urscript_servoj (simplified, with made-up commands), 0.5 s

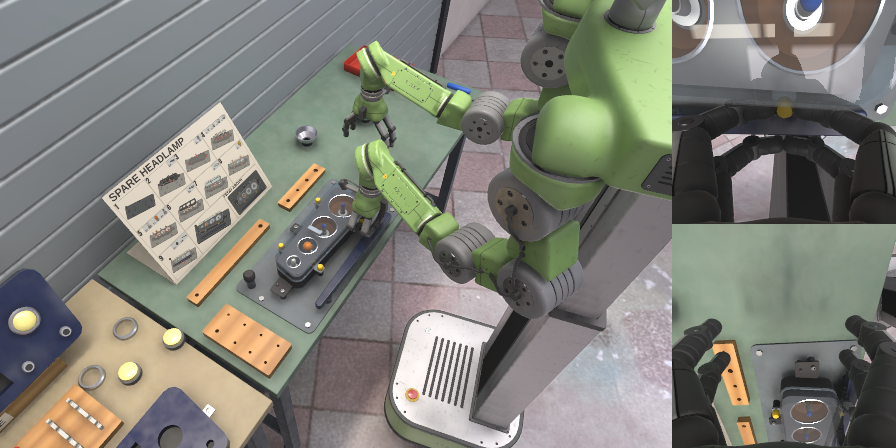R joints 12 -25 83 47 131 134 -47, 466 -280 136, 0 0 -100, -97 26 0, 114, tips 18 -65 147, 18 65 147, -18 65 147, -18 -65 147. L joints -37 -23 67 53 41 -120 152, 391 -34 52, 0 0 -100, -27 -96 0, 14, tips 18 15 131, 18 -15 130, -18 -7 131, -18 7 131. Torso joints 812. Base. Camera 213 749 1094, 20 -58 -79, -94 -33 0
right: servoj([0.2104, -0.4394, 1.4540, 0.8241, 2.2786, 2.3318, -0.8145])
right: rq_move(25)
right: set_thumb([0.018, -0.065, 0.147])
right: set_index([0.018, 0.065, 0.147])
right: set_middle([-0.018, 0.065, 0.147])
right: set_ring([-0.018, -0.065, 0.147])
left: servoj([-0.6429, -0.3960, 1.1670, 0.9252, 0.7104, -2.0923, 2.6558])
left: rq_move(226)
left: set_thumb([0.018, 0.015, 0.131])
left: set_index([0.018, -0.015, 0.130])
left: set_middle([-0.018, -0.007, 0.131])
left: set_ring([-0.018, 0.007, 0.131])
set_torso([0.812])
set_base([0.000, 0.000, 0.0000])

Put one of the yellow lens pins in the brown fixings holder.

right: servoj([0.2106, -0.4422, 1.4556, 0.8259, 2.2780, 2.3324, -0.8150])
left: servoj([-0.6425, -0.3998, 1.1778, 0.9257, 0.7167, -2.1033, 2.6616])
left: rq_move(255)
left: set_thumb([0.018, -0.008, 0.115])
left: set_index([0.018, 0.015, 0.108])
left: set_middle([-0.018, 0.021, 0.106])
left: set_ring([-0.018, -0.021, 0.106])
